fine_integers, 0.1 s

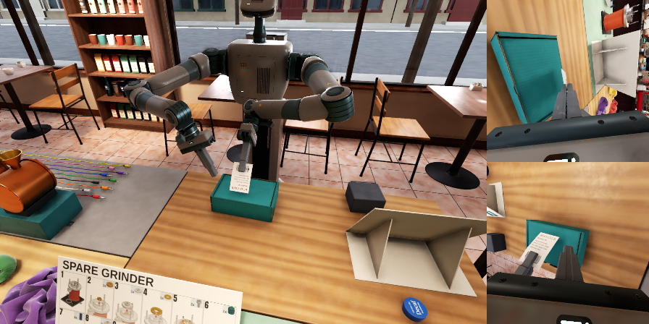R 632 -36 170, -1 43 -90, 2 -90 -43, 0. L 584 63 173, 75 2 -66, 66 1 75, 0. Base. Camera 1369 303 756, -80 -24 -56, -28 96 -1
63157,-3576,17025,-26981,-347,90,0,58441,6350,17304,17052,17320,7944,27,0,0,0

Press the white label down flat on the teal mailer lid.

63169,-3512,17058,-26992,-349,88,0,58294,5852,16748,16944,17182,8030,0,6,12,-3
